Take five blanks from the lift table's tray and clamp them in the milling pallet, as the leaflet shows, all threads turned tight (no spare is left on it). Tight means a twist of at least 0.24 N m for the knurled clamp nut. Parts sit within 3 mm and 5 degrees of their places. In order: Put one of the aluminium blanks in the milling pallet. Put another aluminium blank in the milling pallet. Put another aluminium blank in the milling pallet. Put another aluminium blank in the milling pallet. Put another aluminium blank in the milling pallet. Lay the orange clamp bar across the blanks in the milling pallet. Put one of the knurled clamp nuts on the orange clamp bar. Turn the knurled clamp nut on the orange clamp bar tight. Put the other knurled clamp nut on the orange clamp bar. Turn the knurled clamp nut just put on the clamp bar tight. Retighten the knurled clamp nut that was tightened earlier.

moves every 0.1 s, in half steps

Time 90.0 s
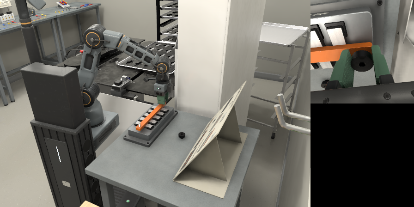C529 R504668557500600500547500588031e427584566

R500500500500596500500
R499500502500604500500
R499500502498606499500
R501500503498604499500
R501500503500604500500
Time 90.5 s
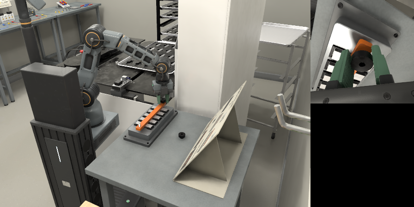C529 R504668557500600500600500508031e427584566

R501500503500606500500
R502500501498606499500
R504500502498604499500
R504500502498604499500
R504500502498606499500
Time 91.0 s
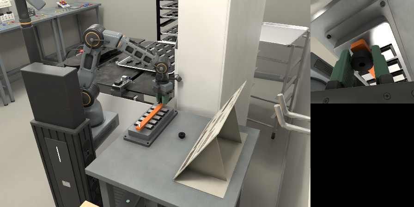C529 R504668557500600500559500420031e427584566

R504500502498606499500
R504498500498604499500
R504498500498604499500
R504498500498606499500
R504498500498606499500
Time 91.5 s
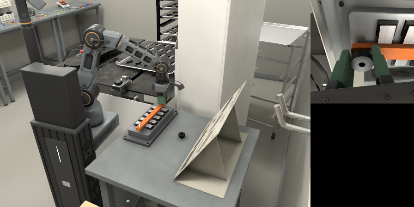C529 R504668558500600501463501407031e427584566

R504498500498604499500
R505498498498604499500
R505498498498606499500
R503498497497606501500
R503498497497604501500
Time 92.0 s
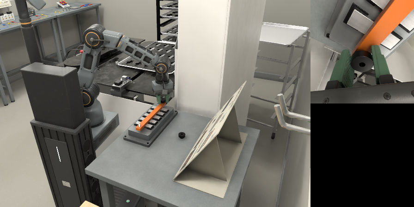C529 R504668558500600501402501482031e427584566

R503498497497580501500
R502498496497538501500
hold
hold
R502498496497498501510
R502498496497498501507
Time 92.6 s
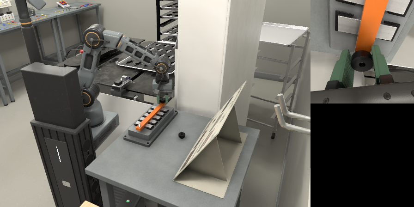C529 R504668558500600501400500509031e427584566

hold
hold
hold
hold
R500500500500492500500
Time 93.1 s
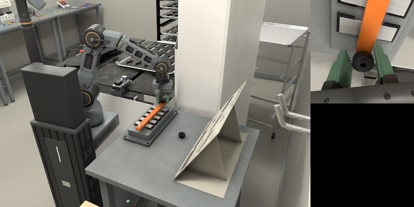C529 R504668557500600500400500508038e427584566

R500500500500456500500
R500500500500416500500
R499500502502398501500
R500500500502394501500
R500500500500394500500
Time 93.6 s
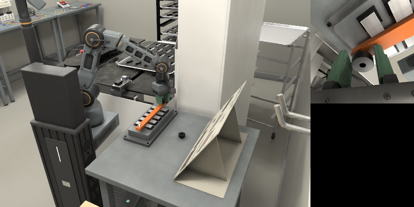C529 R504668557500600500428500431038e427584566

R500500500500396500500
R500500500500396500500
R500500500500394500500
R500500500500394500500
R500500500500396500500
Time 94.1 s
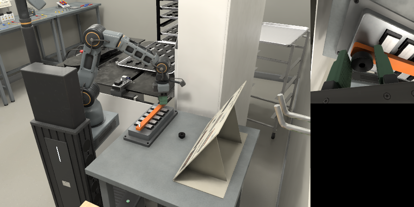C529 R504668557500600500520500402038e427584566

R500500500500396500500
R500500500499394502500
R500500500499394502500
R500500500500396500500
R500500500502396501500
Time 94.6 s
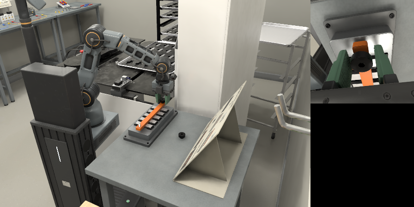C529 R504668557500600500594500465038e427584566

R500500500502394501500
R500500500500394500500
R500498500500394500500
R500498500500396500500
R500500500500396500500
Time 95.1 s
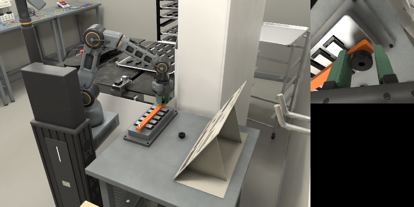C529 R504667557500600500579500561038e427584566

R500500500500394500500
R500500500502402501500
R500500500502440501500
R500500500500480500500
hold
